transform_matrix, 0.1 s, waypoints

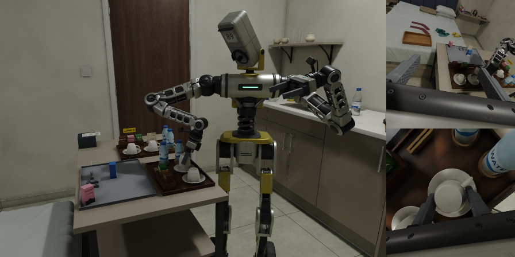R 214 -321 67, 0 -40 -92, -100 1 0, 56. L 426 84 446, 24 -93 -29, -96 -27 7, 110. Base. Camera 1488 -104 587, -96 -13 -26, -13 99 -1
right matrix: -0.013 -1.000 -0.003 0.214 -0.918 0.013 -0.397 -0.321 0.398 -0.002 -0.918 0.067; gripper: 0.056
left matrix: 0.148 -0.960 0.238 0.426 -0.263 -0.270 -0.926 0.084 0.953 0.075 -0.292 0.446; gripper: 0.110
base: 0.000 0.000 0.000

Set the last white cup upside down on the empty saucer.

right matrix: -0.007 -1.000 0.000 0.216 -0.918 0.006 -0.397 -0.322 0.397 -0.003 -0.918 0.047; gripper: 0.050
left matrix: 0.148 -0.960 0.238 0.426 -0.263 -0.270 -0.926 0.084 0.953 0.074 -0.292 0.446
